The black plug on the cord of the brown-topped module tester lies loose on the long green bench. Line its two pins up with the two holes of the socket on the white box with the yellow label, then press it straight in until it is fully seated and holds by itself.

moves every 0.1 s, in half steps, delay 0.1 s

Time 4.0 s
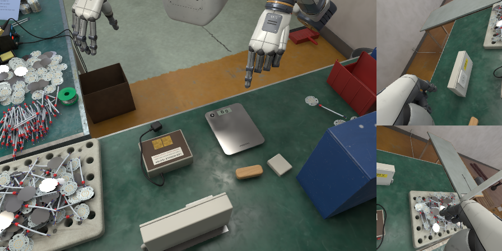C553 R439615410500600500457500410096t515488623i521606624m504606625r487607622l472604602e402587478 L537617377500600501543499590072t515512623i516395624m506456575r490460567l479461563e590613427

Ll500500498e519472515
Ll500500498e519472517
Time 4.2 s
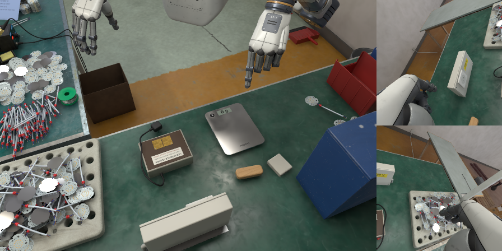C553 R439615410500600500457500410096t515488623i521606624m504606625r487607622l472604602e402587478 L537617377500600501543499590072t515512623i516395624m506456575r490460566l479461562e591611428

Lt500498501i500502501l500500498e517474515
L488516500499496504500t500488501i499511501
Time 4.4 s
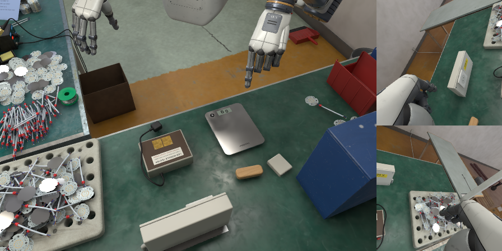C553 R439615410500600500457500410096t515488623i521606624m504606625r487607622l472604602e402586478 L537617377500600501543499590072t515512623i516395624m506456575r490460566l478461561e593608430

L472536501498492511500i499511501
L457558499497488515500t500487501i500513501
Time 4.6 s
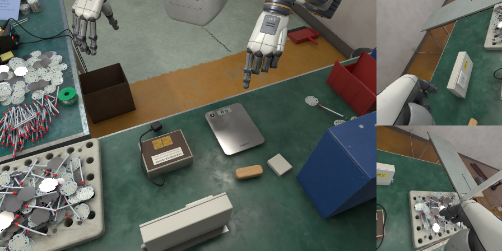C553 R439615410500600500457500410096t515488623i521606624m504606625r487607622l472604602e402587478 L535620377498600500541501591064t515507624i515402625m506456575r490460566l478461560e594606431

L445572500495486517500i500506500
L441580500493484519500t500497499i500502500
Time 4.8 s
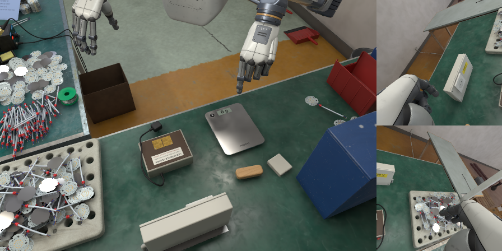C553 R439615410500600500457500410096t515488623i521606624m504606625r487607622l472604602e402587478 L530627377492600498536504593051t515498625i515408625m506456575r490460566l478461560e596606433

L440580503494484521500t500491501i501516500m500500498r500500499l501500499
L440578505496484521500t500500499i500502500m500500499r501500500l501500500
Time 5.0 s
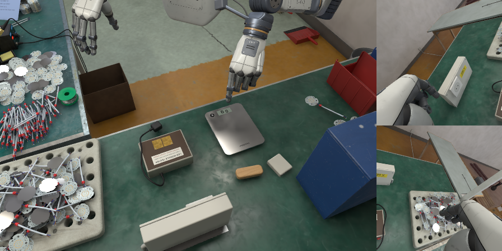C553 R439615410500600500457500410096t515488623i521606624m504606625r487607622l472604602e402587478 L523635377485599495530509595049t515497625i515410625m506456575r490460566l478461560e596608434

L438580505496482521500t501485499i501516499m500501498r500500498l500500498
L439582509495480519500t500503499i500492500m500500501r500500501l500500501
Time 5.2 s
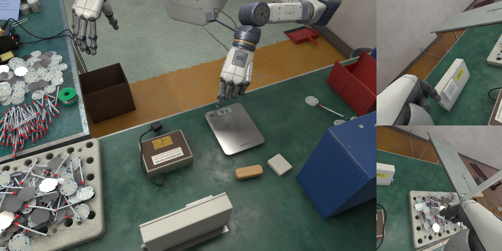C553 R439615410500600500457500410096t515488623i521606624m504606625r487607622l472604602e402587478 L516644377478597493523513596042t515493625i515417626m506456574r490460566l479461560e595612433

L440580515495478517500l500500501
L440578519495474517500i499490500m500500501r500500501l500500501
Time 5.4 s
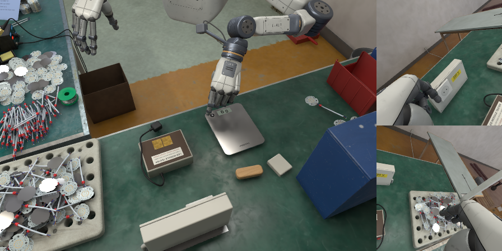C553 R439615410500600500457500410096t515488623i521606624m504606625r487607622l472604602e402587478 L509653378472595489515515598038t516489625i516418626m506456574r490460565l479461559e592620432

L439576525495474517500
L440574531495472515500
